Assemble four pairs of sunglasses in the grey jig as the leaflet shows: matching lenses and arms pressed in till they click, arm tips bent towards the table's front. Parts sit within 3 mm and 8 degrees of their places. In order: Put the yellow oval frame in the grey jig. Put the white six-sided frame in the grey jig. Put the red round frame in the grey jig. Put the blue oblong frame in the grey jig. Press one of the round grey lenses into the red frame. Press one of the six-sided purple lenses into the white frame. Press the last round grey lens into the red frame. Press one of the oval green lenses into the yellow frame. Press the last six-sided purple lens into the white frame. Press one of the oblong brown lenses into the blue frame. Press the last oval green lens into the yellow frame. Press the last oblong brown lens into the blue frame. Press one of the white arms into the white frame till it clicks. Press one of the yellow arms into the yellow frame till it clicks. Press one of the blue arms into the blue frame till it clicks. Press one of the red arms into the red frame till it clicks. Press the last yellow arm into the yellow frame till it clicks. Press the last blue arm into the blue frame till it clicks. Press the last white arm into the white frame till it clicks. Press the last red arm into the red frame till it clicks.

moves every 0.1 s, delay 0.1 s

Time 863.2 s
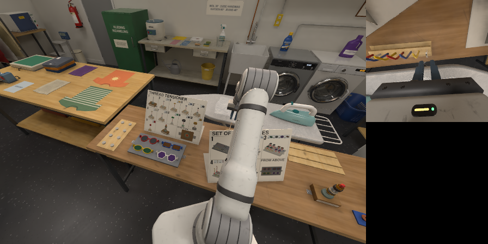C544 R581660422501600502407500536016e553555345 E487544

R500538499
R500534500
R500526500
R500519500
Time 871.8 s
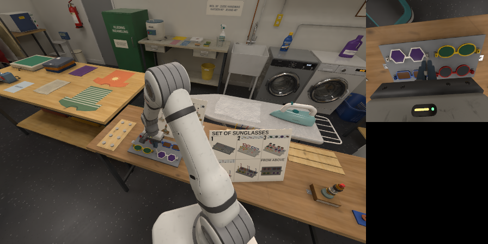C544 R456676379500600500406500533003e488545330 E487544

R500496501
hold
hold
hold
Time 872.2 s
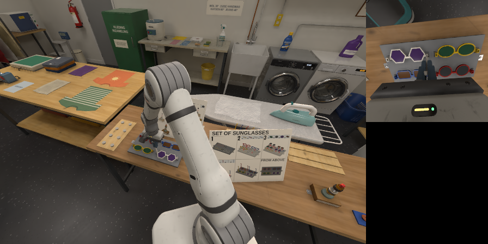C544 R456675379500600499406500533003e488545330 E487544

R500501500
R501503500
hold
hold
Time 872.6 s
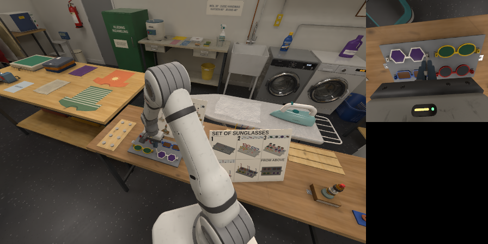C544 R456676379500600500406500533003e488545330 E487544

R500500501
hold
R500500501500500500513
hold
hold
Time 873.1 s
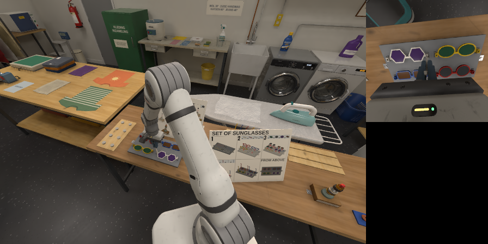C544 R456676379500600499406500533008e488545330 E487544

hold
R500498499
R500489499
R500477500
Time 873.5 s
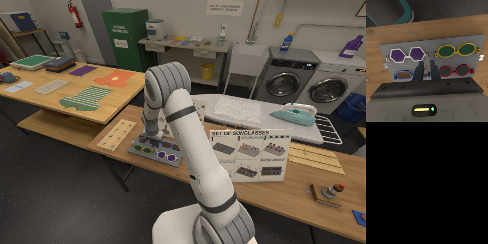C544 R456676379500600499406500533016e488545330 E487544

R500469500
R500467500
R500466500
R503467501
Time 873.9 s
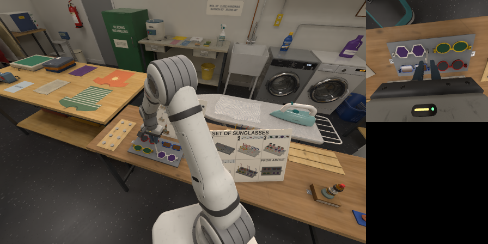C544 R456663379500600500406500533016e491539325 E487544

R519475505
R538485511
R550494515500500500500
R553498516
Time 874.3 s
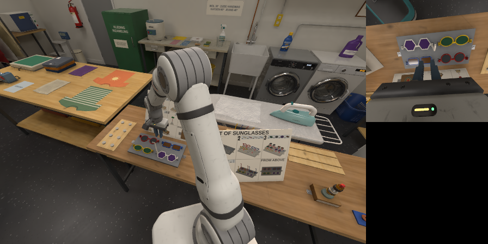C544 R466654382500600500406500533016e498534321 E487544

R553501516501501499500
R553501516
R553501516
R553501516
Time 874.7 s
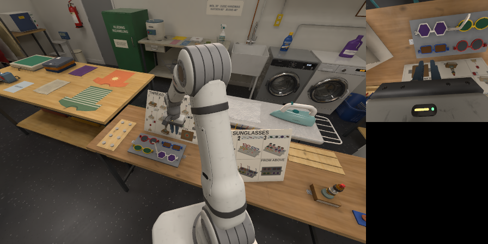C544 R489654388500600501406500534016e508533323 E487544

R553501516
R554501516
R554501516
R553501516501501500500
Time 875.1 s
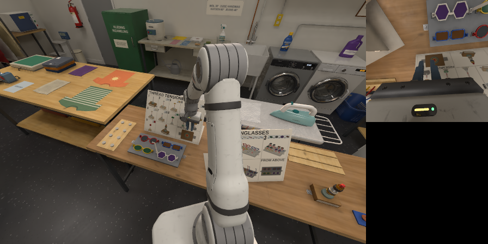C544 R511655395500600500406500534016e518533326 E487544

R553501516
R553501516
R553501517
R553502517
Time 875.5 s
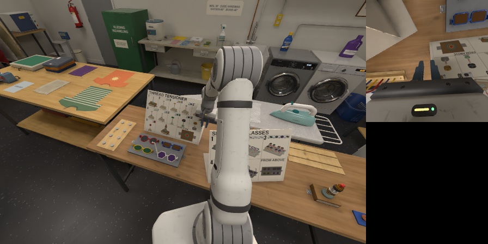C544 R533655402499600501406499535016e528536330 E487544

R553502516
R553502516501501499500
R553502516
R553503516
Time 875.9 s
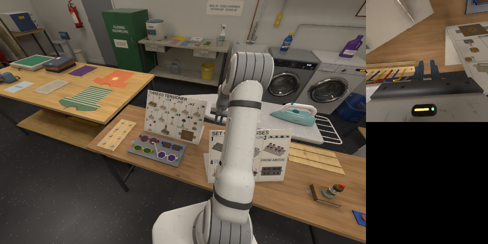C544 R555656408500600502407499536016e539540335 E487544

R553503516
R552503516
R547503514
R540503512501501499500
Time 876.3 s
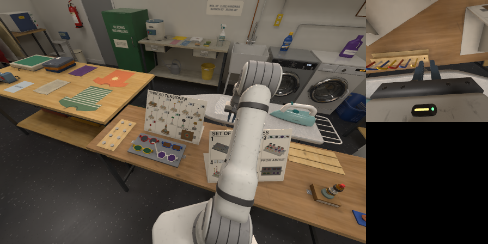C544 R577657415500600502407499536016e550548340 E487544

R530502509
R521501506
R511500503
hold
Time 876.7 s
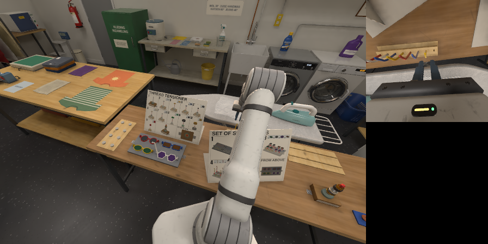C544 R589658418501600502407500537016e556553342 E487544

hold
hold
hold
R500507500
R500516500
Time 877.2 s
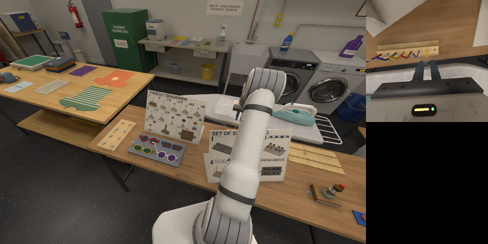C544 R589658418501600502407500537016e557554342 E487544

R500527500
R500532500
R500533500
R500530500
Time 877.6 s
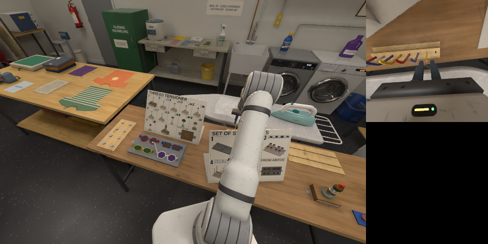C544 R589668418501600502407500537016e558558345 E487544

R500524500
R500517499
R500508500
hold
